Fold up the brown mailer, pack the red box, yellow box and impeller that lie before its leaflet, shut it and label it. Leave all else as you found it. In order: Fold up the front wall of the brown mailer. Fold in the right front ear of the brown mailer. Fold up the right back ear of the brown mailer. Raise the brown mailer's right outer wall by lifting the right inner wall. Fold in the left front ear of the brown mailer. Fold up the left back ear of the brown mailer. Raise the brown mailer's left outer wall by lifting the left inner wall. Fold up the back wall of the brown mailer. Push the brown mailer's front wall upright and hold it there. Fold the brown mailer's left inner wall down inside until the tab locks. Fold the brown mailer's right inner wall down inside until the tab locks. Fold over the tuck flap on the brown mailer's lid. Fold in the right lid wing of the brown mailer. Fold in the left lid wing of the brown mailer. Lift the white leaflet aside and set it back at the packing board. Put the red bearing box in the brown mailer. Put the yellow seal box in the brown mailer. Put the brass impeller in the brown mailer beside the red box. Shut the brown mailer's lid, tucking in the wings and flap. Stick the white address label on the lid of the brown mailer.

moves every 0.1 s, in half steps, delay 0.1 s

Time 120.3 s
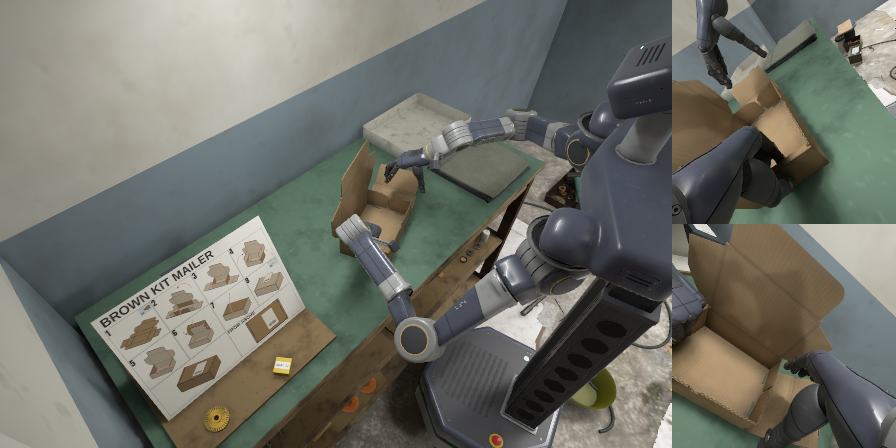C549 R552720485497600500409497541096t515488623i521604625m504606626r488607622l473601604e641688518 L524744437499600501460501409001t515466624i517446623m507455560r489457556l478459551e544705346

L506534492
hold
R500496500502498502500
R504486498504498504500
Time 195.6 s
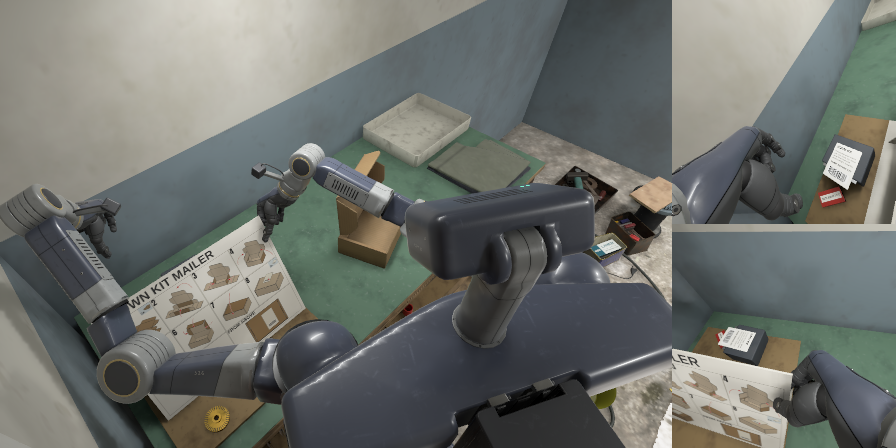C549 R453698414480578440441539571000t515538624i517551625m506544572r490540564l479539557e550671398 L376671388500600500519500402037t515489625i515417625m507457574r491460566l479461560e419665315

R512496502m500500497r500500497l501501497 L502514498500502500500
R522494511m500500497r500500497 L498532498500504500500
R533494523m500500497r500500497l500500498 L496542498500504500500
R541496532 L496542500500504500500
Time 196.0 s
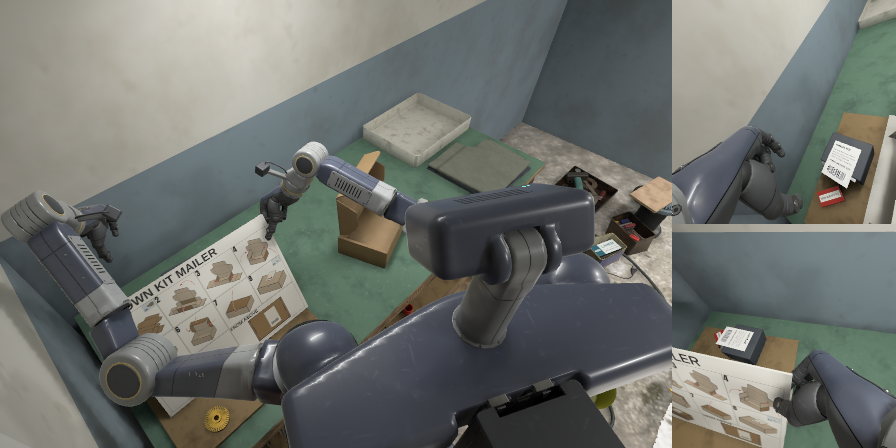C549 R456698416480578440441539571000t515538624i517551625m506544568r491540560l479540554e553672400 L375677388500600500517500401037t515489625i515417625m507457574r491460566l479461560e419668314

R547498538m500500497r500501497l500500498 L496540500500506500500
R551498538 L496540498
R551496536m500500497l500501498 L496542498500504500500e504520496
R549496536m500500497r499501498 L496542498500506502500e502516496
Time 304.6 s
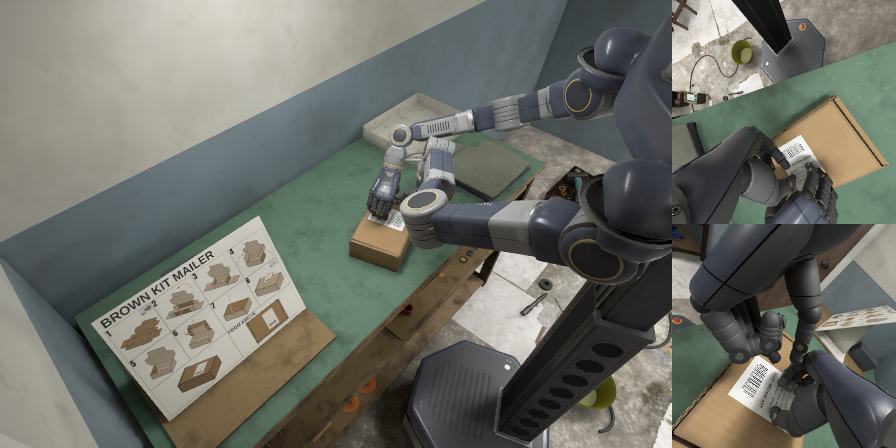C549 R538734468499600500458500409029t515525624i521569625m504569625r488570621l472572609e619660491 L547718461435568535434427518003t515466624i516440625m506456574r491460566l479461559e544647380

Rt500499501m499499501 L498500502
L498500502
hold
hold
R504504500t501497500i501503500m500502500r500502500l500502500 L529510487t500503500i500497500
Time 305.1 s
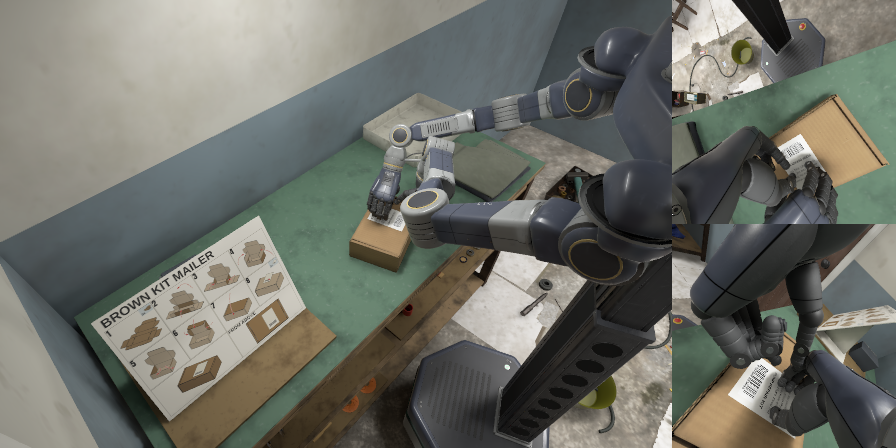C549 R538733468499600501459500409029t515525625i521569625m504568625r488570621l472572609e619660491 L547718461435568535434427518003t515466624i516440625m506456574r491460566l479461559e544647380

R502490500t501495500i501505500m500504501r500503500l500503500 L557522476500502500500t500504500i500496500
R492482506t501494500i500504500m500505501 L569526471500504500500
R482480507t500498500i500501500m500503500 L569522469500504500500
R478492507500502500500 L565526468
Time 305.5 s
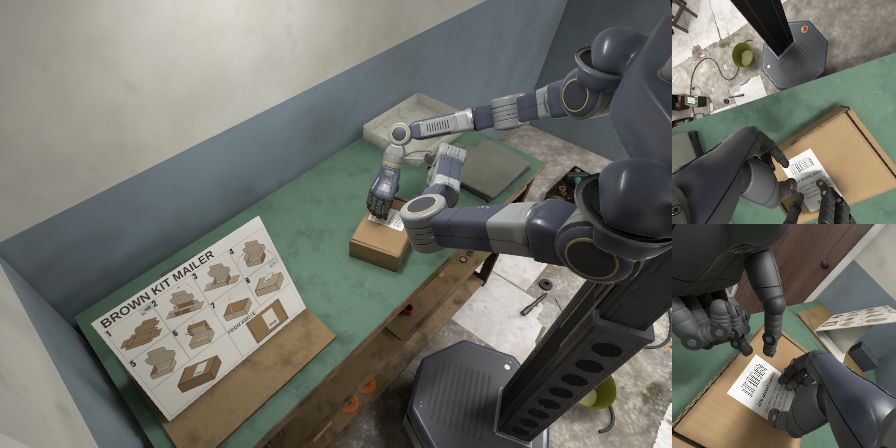C549 R536732470500600500459500409038t515520625i521573626m504572626r488573621l472575609e617659491 L558723457436568536434427519008t515470624i516437625m506456574r491460566l479461559e546652378

R478506507i500499500m500500499e468490497 L551530474500502500500t500501500
R488518506e476496495 L527540485
R496524502 L502548498
R500518498 L492552504i499499500e516510507
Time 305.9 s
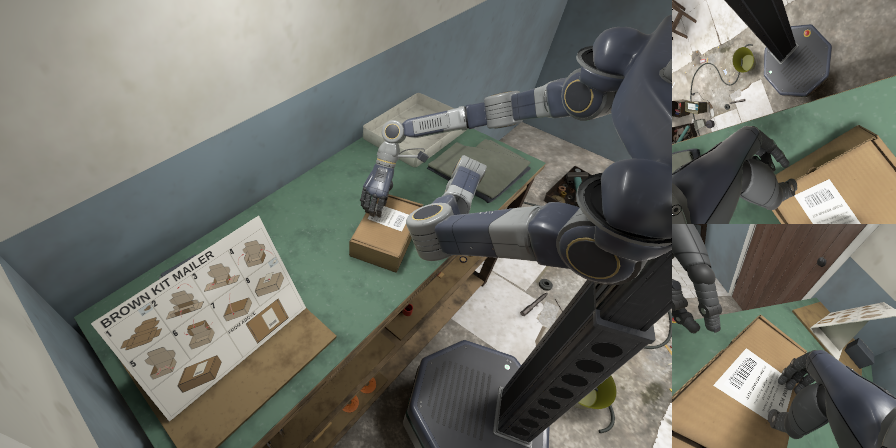C549 R533733471500600500458500409037t516520625i521572625m504573625r488573621l472575609e613658491 L566730453436568537434427520009t515471624i516437625m506456574r491460566l479461559e549656378

L492552502e516510507
Rt498502500 L490552504e518514505
R504514498m501500501 L488550504e520514505
R508512496t498502499 L492530502
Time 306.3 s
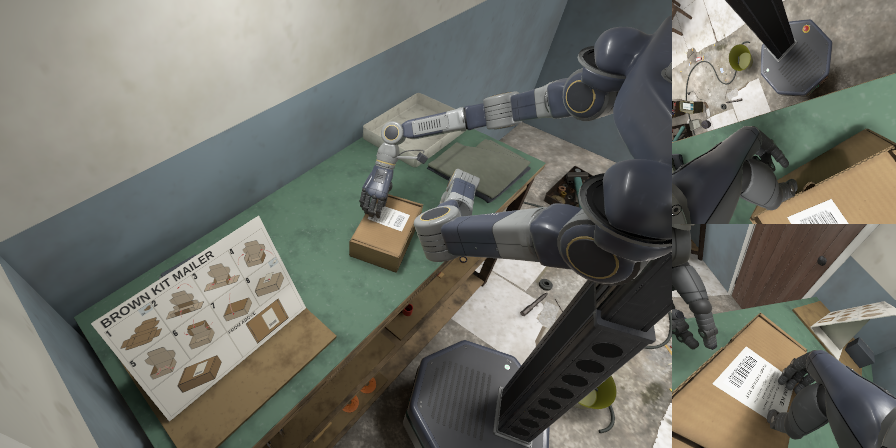C549 R533733471500600500458500409037t516520625i521572625m504572625r488573621l472575609e612658490 L564742454436568537434427520009t515471624i515436625m506456574r491460566l479461559e553658380

R516512493i499500500
R529510485t498502499
R539510479t499503500
R545510480
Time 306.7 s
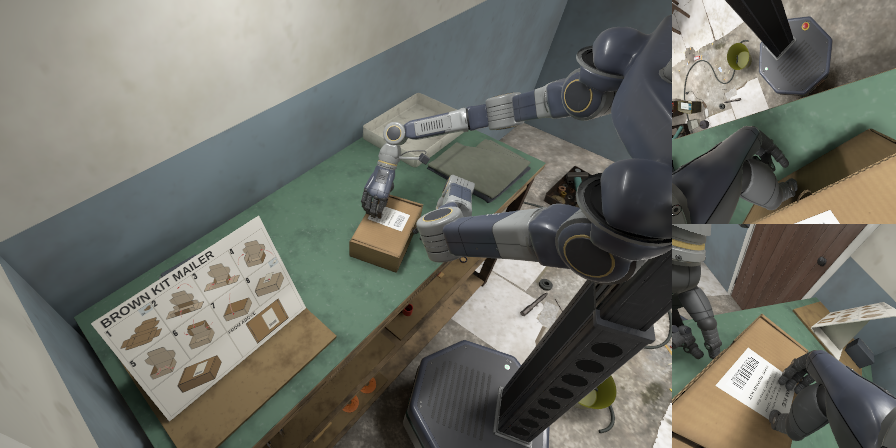C549 R535734470499600500458500409035t513522624i520572625m504571625r488573621l472575609e618660491 L564745454436568537434427520009t515470624i515436625m506456574r491460566l479461559e554659380

R545508480t501501500i501501500m500502501 Lt499501500
R545508478e538508499 L500500498
R543508478t503499500m500502501e536506499
R543508480t503499500e536508497
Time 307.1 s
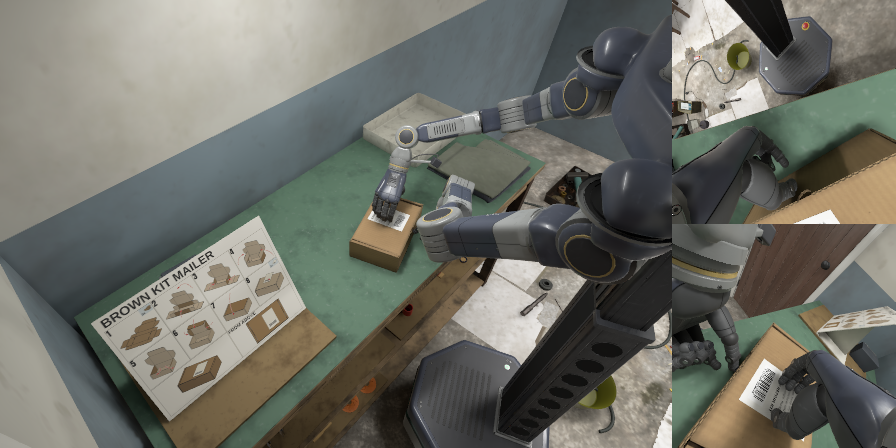C549 R544734466499600500458500409033t513523624i521572625m504571625r488573621l472575609e627662491 L564745454436568537434427520009t515470624i515436625m506456574r491460566l479461559e554659380

R541506480500500498500t503498501m500503501e534508495 Lt500502500
R529506485
Rm500503501 Lt500502501
hold
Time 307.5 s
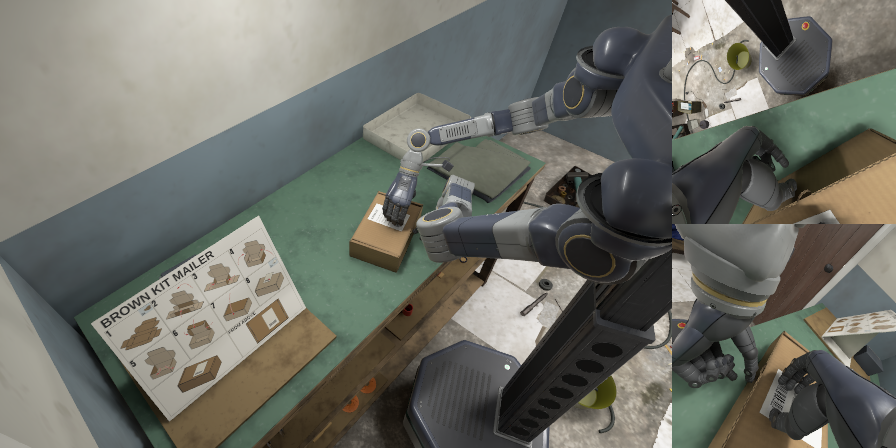C549 R550734463499600500457500410035t514522624i521572625m504572625r488573621l472575609e632663490 L564745454436568537434427520009t515470624i515436625m506456574r491460566l479461559e554659380

Rt503498500
hold
hold
R500474506t502494500i500505500m500507501r500505500l500505500
R497440516t501485500i500514500m500516501r500512500l501511500 L502496496t500506500i500496500
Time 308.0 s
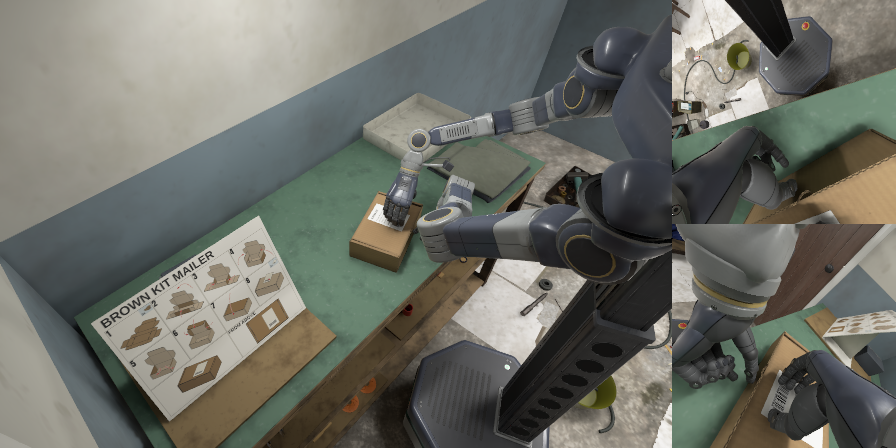C549 R550732464500600500458500409039t517520624i521573625m504575626r488574622l472576609e632662491 L564745454436568537434427520009t515470625i515436625m506456574r491460566l479461559e554659380

R491422522t499488500i500512500m500512500 L513476482t500516500i500487500
R493422520t498493500i500507500m500506499e495464528 L523458467t500521499i500485500
R493422520t498499500m500500499l500502500e493462528 L528450459t500512499
R493422520e493464526 L528448459t500503500
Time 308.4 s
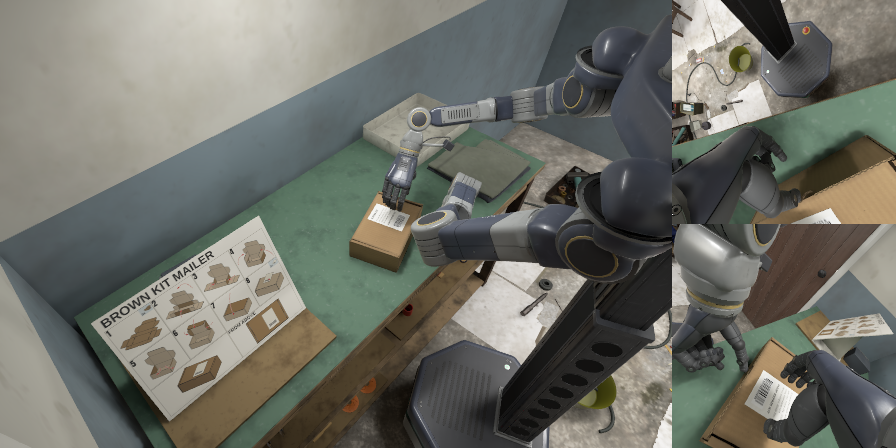C549 R548715469500600500458500409062t516508624i521585625m504585625r488585621l473586609e632655497 L568737449437568537434427520034t515488624i515422625m506456574r491460566l479461559e549658375

R491422520m500499500e491466522 L528448459
R491428518e489468520 L527448461t500498500
R496456510 L529450461
R500484502 L527454463t500499500
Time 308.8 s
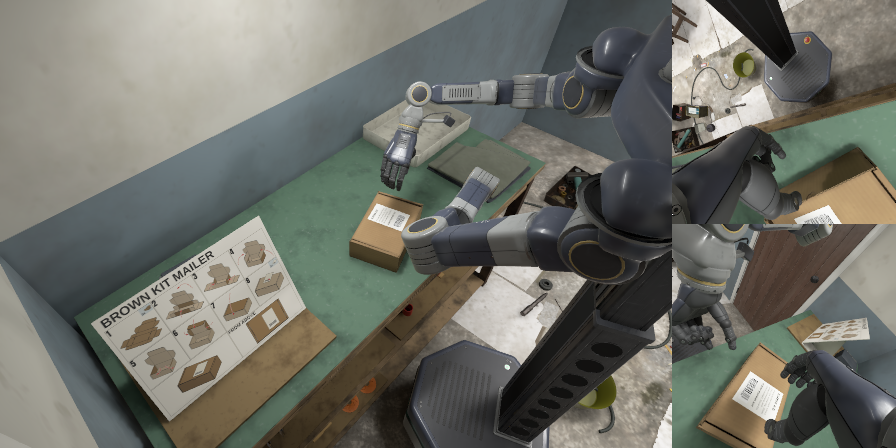C549 R546701473500600500458500409061t515509624i521585625m504584625r488585621l473587609e631649501 L573726440437568537434427520033t515486624i515421625m506456574r491460566l479461559e545657371

L515470477
L504490490
hold
hold
hold
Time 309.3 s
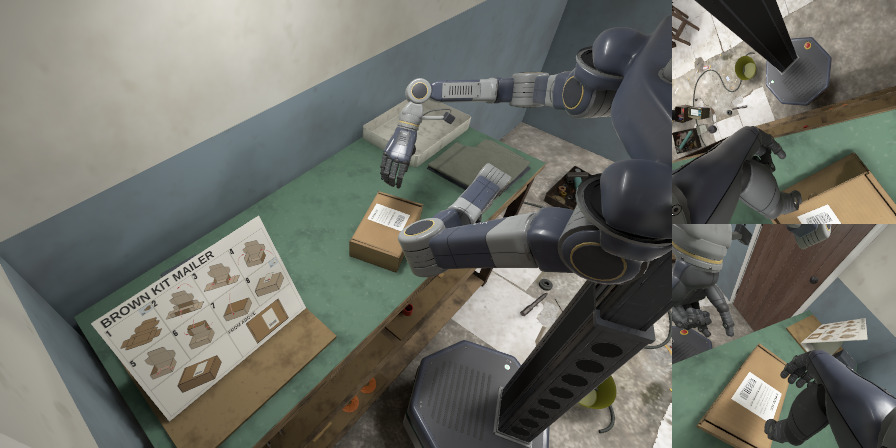C549 R546701473500600500458500409061t515509624i521585625m504584625r488585621l473587609e630648501 L575722438436568537434427520032t515486624i515421625m506456574r491460566l479461559e544657370

hold
R502500496 L504498496
R500500496
hold
hold
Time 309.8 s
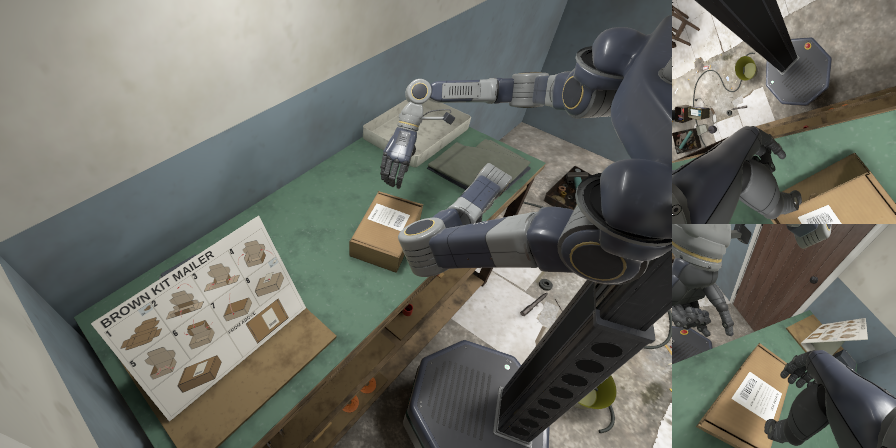C549 R546701473500600500458500409061t515509624i521585625m504584625r488585621l473587609e630649501 L576722437436568537434427520032t515486624i515421625m506456574r491460566l479461559e544657370

hold
hold
hold
hold
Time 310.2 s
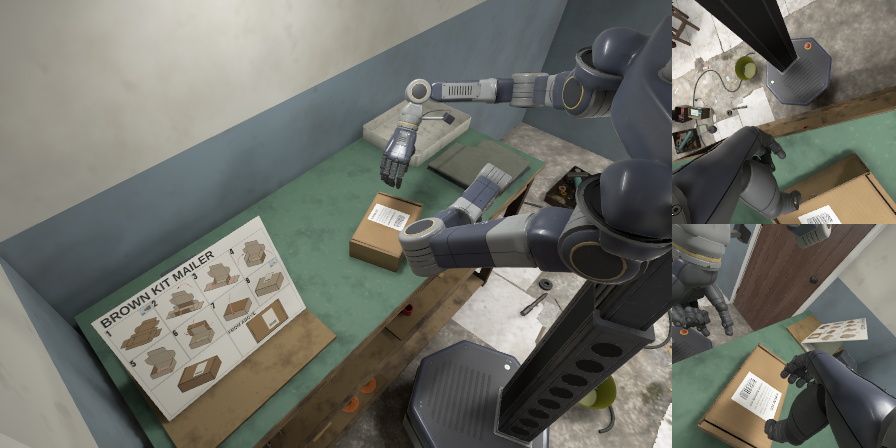C549 R546701473500600500458500409061t515509624i521585625m504584625r488585621l473587609e630649501 L576722437436568537434427520032t515486624i515421625m506456574r491460566l479461559e544657370

hold
hold
hold
hold
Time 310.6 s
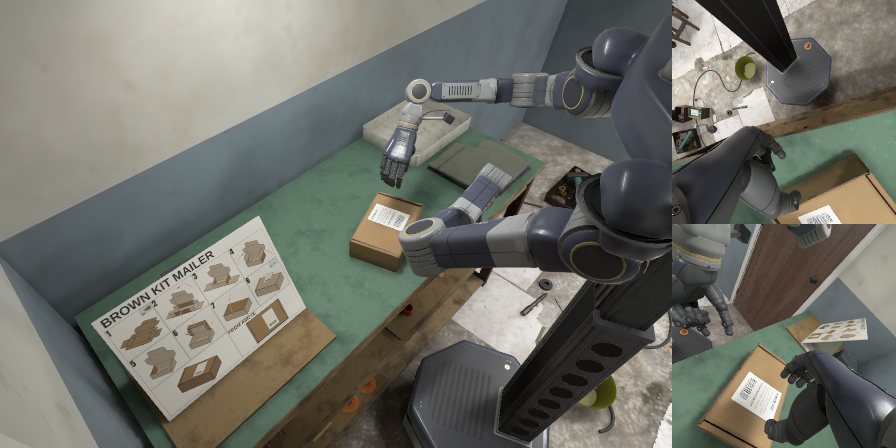C549 R546701473500600500458500409061t515509624i521585625m504584625r488585621l473587609e630649501 L576722437436568537434427520032t515486624i515421625m506456574r491460566l479461559e544657370

done
